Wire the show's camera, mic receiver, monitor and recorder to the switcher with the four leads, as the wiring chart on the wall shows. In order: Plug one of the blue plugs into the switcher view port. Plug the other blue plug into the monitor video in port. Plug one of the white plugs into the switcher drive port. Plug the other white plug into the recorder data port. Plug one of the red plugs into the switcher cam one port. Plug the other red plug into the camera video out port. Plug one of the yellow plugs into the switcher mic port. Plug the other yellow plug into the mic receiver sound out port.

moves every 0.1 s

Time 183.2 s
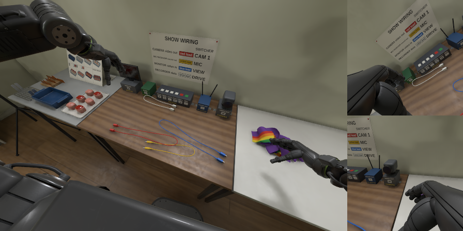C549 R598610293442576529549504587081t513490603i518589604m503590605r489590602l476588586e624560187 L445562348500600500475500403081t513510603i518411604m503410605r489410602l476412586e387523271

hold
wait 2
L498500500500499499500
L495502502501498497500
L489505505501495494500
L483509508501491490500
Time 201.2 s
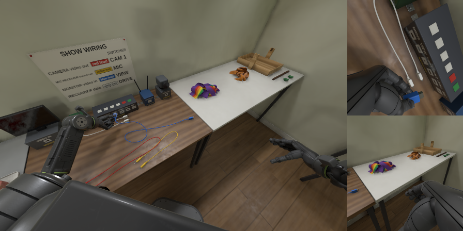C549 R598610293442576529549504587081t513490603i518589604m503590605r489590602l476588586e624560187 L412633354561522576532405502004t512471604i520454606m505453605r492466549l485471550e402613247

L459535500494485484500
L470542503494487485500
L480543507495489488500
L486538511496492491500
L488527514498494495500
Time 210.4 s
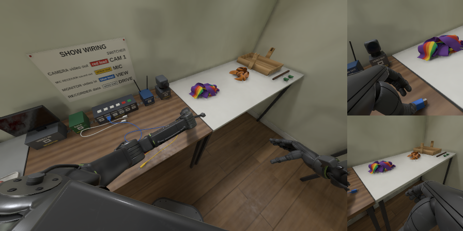C549 R598610292442576529549504587081t513490603i518589604m503590605r489590602l476588586e623560186 L529646368536588531537517409021t513477605i520444606m506444605r492466555l482468550e457614291

hold
hold
L499500499500500500500
L499501500t500502500i500498500m500498500
L500506506500502500500t500503500i500497500m500497500
L501514512500503500500
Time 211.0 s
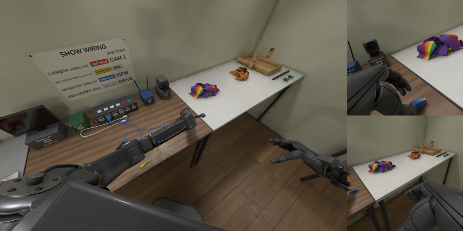C549 R598610293442576529549504587081t513490603i518589604m503590605r489590602l476588586e623560187 L529647369536588531536517408025t513479605i520442606m506442605r492466555l482468550e458614291

L501522513500504499500
L501526510e506496504
L500526505501503499500e505498502
L499522502e505499500
L498514500e504501499
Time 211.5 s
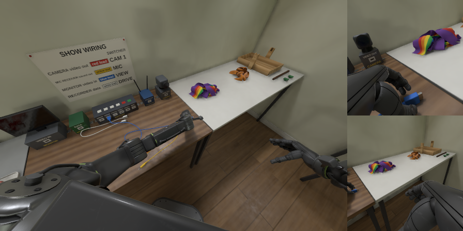C549 R598610292442576529549504587081t513490603i518589604m503590605r489590602l476588586e623560186 L530657372538588530532518407026t513480605i520441606m506441605r492466555l482468550e460613292

L498507499500500500500
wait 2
L499500500
hold
Lt499501500
Lt500496500i500504500m500503500
Lt500494500i500507500m500505500
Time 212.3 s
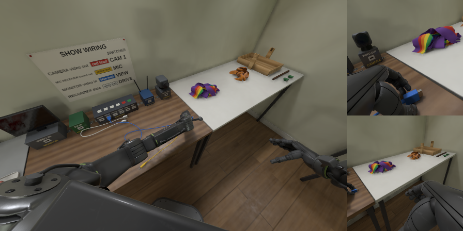C549 R598610293442576529549504587081t513490603i518589604m503590605r489590602l476588586e623560187 L530658373538588529532517407024t513479605i520443606m506442605r492466555l482468550e461613292

Lm500505500
Lt499495500i500507500m500505500
Lt499495500i500507500m500505500
Lt499495500i500507500m500505500
Lt500495500i500508499m500505500
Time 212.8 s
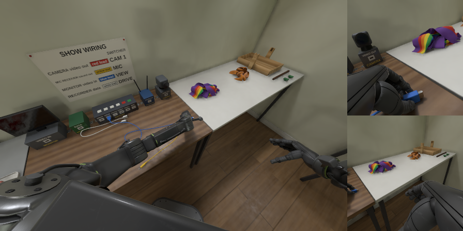C549 R598610293442576529549504587081t513490603i518589604m503590605r489590602l476588586e623560186 L530658372538588529532517407009t512472605i521452607m506450605r492466555l482468550e461613292

Lt500500499i499502499m500505500
L499500499t500498499i499502499m500502500
Lt502479493i497511496m499507496r500500499l500499499
Lt505464482i495519492m498514491r500500497l500500498
Lt508456471i493525487m498520487
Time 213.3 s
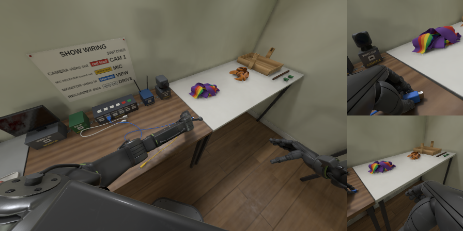C549 R598610293442576529549504587081t513490603i518589604m503590605r489590602l476588586e623560187 L530658372538588530532517407005t512471605i522454606m507452605r492466554l482467549e460613292

Lt508457471l501500498
Lm496521486r499500498l501500498
Li492524487r499500498
Lr500500498l500500498
hold
Lr500500498l500500498
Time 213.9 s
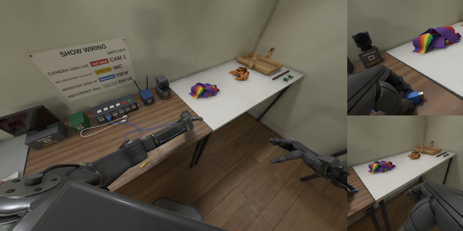C549 R598610293442576529549504587081t513490603i518589604m503590605r489590602l476588586e623560187 L530658372538588530532517407004t511470604i521454606m506452605r492466550l482467545e461613292

hold
Lr500500498l502502504
Ll502502504
Ll502502504
Ll502502503
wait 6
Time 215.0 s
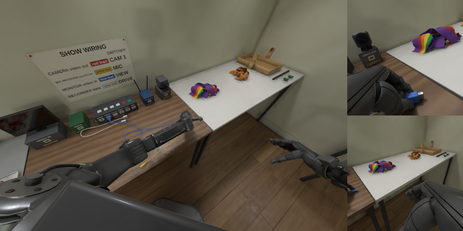C549 R598610293442576529549504587081t513490603i518589604m503590605r489590602l476588586e623560187 L530658372538588530532517407004t511470604i521454606m506452605r492466549l485471551e460613292

L499486500499499499500
L498472499498498497500
L493455497495495494500
L486447492492493491500e481498505
L474447485489490487500e472502501
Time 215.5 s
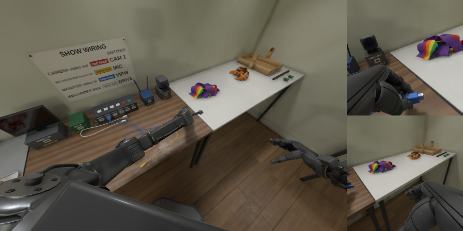C549 R598610292441576529549504587081t513490603i518589604m503590605r489590602l476588586e623560186 L528647372541587528537512408004t510470604i521455606m506452605r492466549l485471551e457613292

L461454478487489485500e464506495
L450466471486487484500e458511486
L444478467485487483500e454513478
L440489464484486483500e447509477
L438495463484485482500e434497482
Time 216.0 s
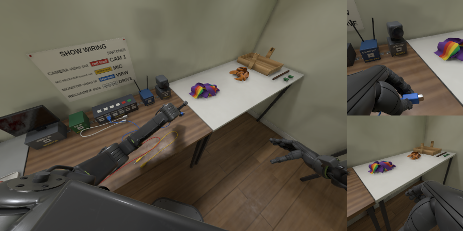C549 R598610293441576529549504587081t513490603i518589604m503590605r489590602l476588586e623560186 L509634360557580520553483417003t508470604i521456606m506451605r492466549l485471551e441616287

L437499462483485482500e427489482
L437500462483485481500e422479482
L437501462483485481500e420469481
L438501462483485482500e418458479
L438502461483486482500e423454472
